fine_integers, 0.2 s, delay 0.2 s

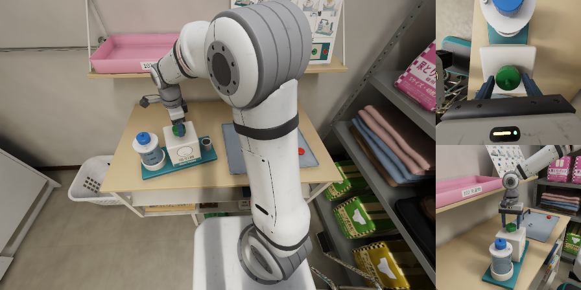R 478 279 962, 0 0 -100, 93 36 0, 61. Camera -1 146 1443, 62 -3 -78, -5 -100 0
47760,27944,96182,-17810,-25856,-66,6087

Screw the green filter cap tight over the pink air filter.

47727,27973,96167,-7484,-30552,-100,6087
